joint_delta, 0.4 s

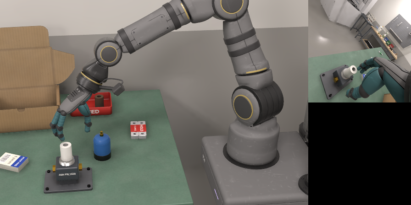R joints 59 20 61 107 -5 30 -23, 523 14 131, -1 -1 -100, 93 38 -1, 55, tips 13 5 105, 20 73 106, 6 73 105. Torso joints 563. Base. Camera 461 1104 808, -11 -87 -48, -99 12 1

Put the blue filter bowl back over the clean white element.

R758661652500540693035501t500499500i500500500m500501500
